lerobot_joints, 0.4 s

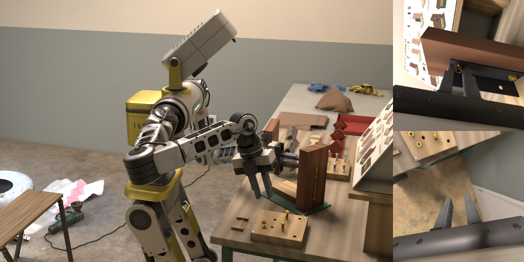R joints 69 85 -53 123 87 -91 141, 385 -361 1053, 30 -1 -95, 93 -23 30, 24. L joints 3 15 -38 120 -40 -35 -43, 482 43 986, 96 -27 1, 2 2 -100, 18. Torso joints 427. Base. Camera 477 -1584 1667, -21 92 -33, 97 22 0
{"right_j1.pos": 69.3, "right_j2.pos": 85.3, "right_j3.pos": -53.1, "right_j4.pos": 123.5, "right_j5.pos": 86.5, "right_j6.pos": -90.7, "right_j7.pos": 140.7, "right_grip.pos": 22, "left_j1.pos": 3.2, "left_j2.pos": 14.7, "left_j3.pos": -37.9, "left_j4.pos": 120.1, "left_j5.pos": -40.2, "left_j6.pos": -35.3, "left_j7.pos": -42.5, "left_grip.pos": 16, "t1.pos": 426.5, "forward.pos": 0.0, "left.pos": 0.0, "turn_left.pos": 0.0}

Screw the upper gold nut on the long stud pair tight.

{"right_j1.pos": 69.3, "right_j2.pos": 85.3, "right_j3.pos": -53.1, "right_j4.pos": 123.5, "right_j5.pos": 86.6, "right_j6.pos": -90.7, "right_j7.pos": 140.7, "right_grip.pos": 22, "left_j1.pos": 6.9, "left_j2.pos": 12.5, "left_j3.pos": -33.6, "left_j4.pos": 125.4, "left_j5.pos": -13.2, "left_j6.pos": -50.7, "left_j7.pos": -37.2, "left_grip.pos": 16, "t1.pos": 426.5, "forward.pos": 0.0, "left.pos": 0.0, "turn_left.pos": 0.0}
